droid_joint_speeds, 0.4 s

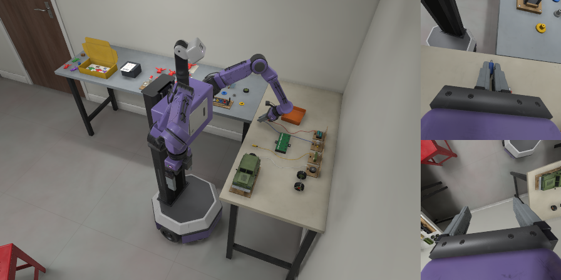R joints 159 -15 -67 84 69 -125 -17, 354 -476 1262, 0 0 -100, 0 100 0, 94. L joints 128 31 -10 92 1 -89 22, 331 446 830, -68 -6 -73, -10 99 1, 12. Torso joints 706. Base. Camera 785 -1008 2134, -35 61 -71, 87 50 0

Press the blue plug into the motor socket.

[0.00, 0.00, 0.00, 0.00, 0.00, 0.00, 0.00, 0.00, 0.52, -0.13, 0.02, 0.40, -0.22, 0.64, 0.02, 1.00, 0.000, 0.000, 0.000, 0.000]
